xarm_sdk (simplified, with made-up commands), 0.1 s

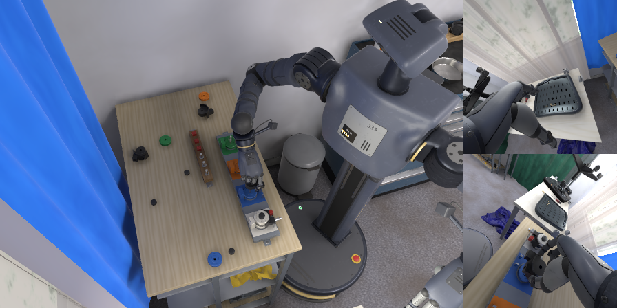R 322 -200 116, 0 0 -100, 41 91 -1, 31, tips 15 16 124, 16 81 125, 7 44 63, -10 42 56, -22 41 51. L 379 360 400, 0 0 -100, -100 0 0, 96, tips 15 12 123, 21 -106 124, 4 -106 125, -13 -107 122, -28 -104 102. Base. Camera 809 235 1199, -38 -43 -82, -75 66 0
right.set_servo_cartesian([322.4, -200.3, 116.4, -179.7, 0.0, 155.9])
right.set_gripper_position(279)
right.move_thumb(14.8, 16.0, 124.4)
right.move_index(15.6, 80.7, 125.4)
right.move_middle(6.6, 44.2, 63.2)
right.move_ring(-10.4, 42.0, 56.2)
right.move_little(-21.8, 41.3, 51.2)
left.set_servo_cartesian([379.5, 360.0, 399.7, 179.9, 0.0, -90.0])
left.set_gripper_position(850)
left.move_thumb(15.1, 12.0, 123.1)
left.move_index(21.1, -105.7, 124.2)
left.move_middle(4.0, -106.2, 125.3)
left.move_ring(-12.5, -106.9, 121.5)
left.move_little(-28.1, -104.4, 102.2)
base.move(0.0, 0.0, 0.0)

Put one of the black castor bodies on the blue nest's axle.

right.set_servo_cartesian([321.3, -201.0, 107.8, -179.7, -1.5, 154.5])
right.set_gripper_position(142)
right.move_thumb(15.4, 30.7, 122.3)
right.move_index(16.5, 66.4, 123.9)
right.move_middle(6.6, 44.3, 63.3)
right.move_ring(-10.1, 41.9, 56.4)
right.move_little(-21.2, 40.9, 51.6)
left.set_servo_cartesian([379.6, 360.1, 399.6, 179.9, 0.0, -89.9])
